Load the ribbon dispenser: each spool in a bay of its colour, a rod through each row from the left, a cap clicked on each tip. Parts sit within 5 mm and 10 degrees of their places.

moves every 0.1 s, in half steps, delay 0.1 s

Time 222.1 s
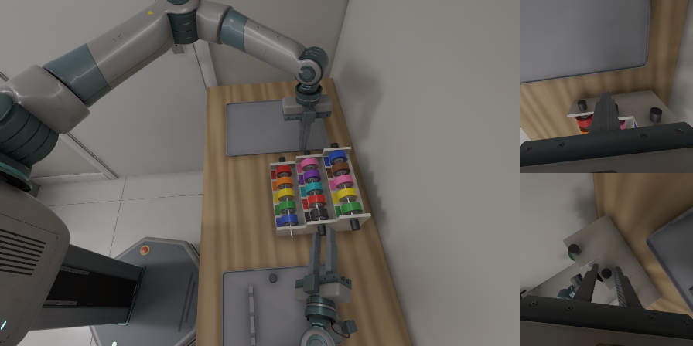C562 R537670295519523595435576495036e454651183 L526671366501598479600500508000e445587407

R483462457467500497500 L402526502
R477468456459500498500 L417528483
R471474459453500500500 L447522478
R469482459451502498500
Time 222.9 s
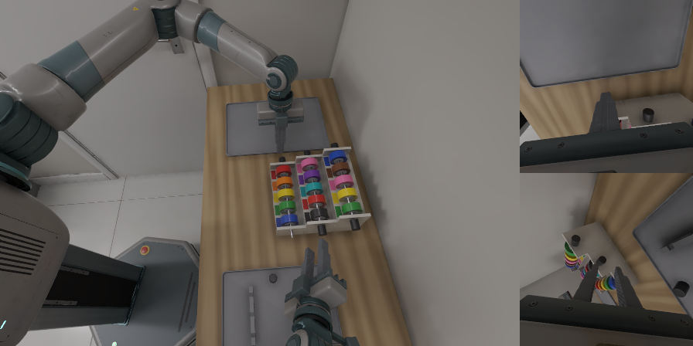C562 R529663283521564574437567461036e464620164 L511676365502598479600500508000e434589414

R450500457449502498500
R451502459449502500500
R449506462449502500500
R449508462451502498500
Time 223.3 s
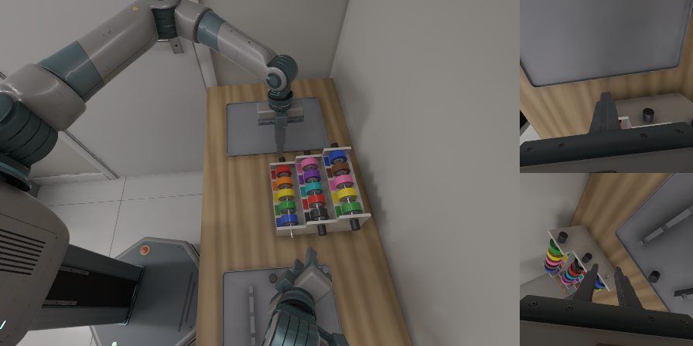C562 R521663277523581554436554445036e467607164 L511676365502598479600500508000e434589414

R450512463451500498500
R450516463451500498500
R452518467449502498500
R455522469449502498500
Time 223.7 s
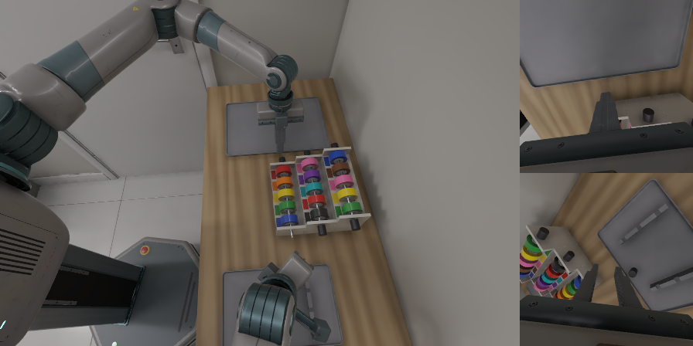C562 R514666271524592530436538433036e471597170 L511676365502598479600500508000e434589414

R457524472449502498500e523452581
R462528475449502498500 Le506498499
R467530478451502498500
R472532481451502498500
